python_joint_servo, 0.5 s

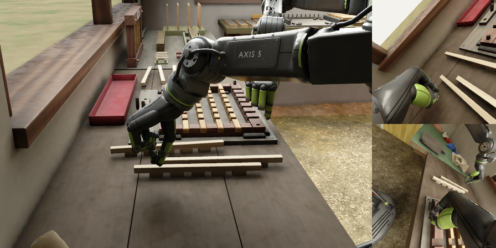R joints 92 26 -105 121 81 -41 7, 313 47 38, -1 -1 -100, -1 100 -1, 0, tips 14 39 125, 17 50 125, 6 44 74, -10 41 66, -22 39 59. L joints 95 79 -106 108 65 -49 40, 483 389 48, -1 -1 -100, -100 -1 1, 0, tips 14 -38 123, 19 -49 125, 6 -44 68, -10 -41 60, -21 -40 55. Torso joints 369. Base. Camera 220 1016 378, 28 -89 -36, -95 -30 -1
right.servo_j([1.614, 0.460, -1.832, 2.111, 1.409, -0.707, 0.120])
right.gripper.move(0.000)
right.move_thumb(0.014, 0.039, 0.125)
right.move_index(0.017, 0.050, 0.125)
right.move_middle(0.006, 0.044, 0.074)
right.move_ring(-0.010, 0.041, 0.066)
right.move_little(-0.022, 0.039, 0.059)
left.servo_j([1.666, 1.383, -1.844, 1.893, 1.141, -0.861, 0.695])
left.gripper.move(0.000)
left.move_thumb(0.014, -0.038, 0.123)
left.move_index(0.019, -0.049, 0.125)
left.move_middle(0.006, -0.044, 0.068)
left.move_ring(-0.010, -0.041, 0.060)
left.move_little(-0.021, -0.040, 0.055)
torso.move(0.369)
base.move(0.000, 0.000, 0.000)

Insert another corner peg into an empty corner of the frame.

right.servo_j([1.587, 0.445, -1.842, 2.060, 1.419, -0.695, 0.074])
right.move_thumb(0.015, 0.042, 0.124)
right.move_index(0.017, 0.052, 0.125)
right.move_middle(0.006, 0.044, 0.073)
right.move_little(-0.021, 0.039, 0.059)
left.move_thumb(0.015, -0.041, 0.122)
left.move_index(0.018, -0.050, 0.125)
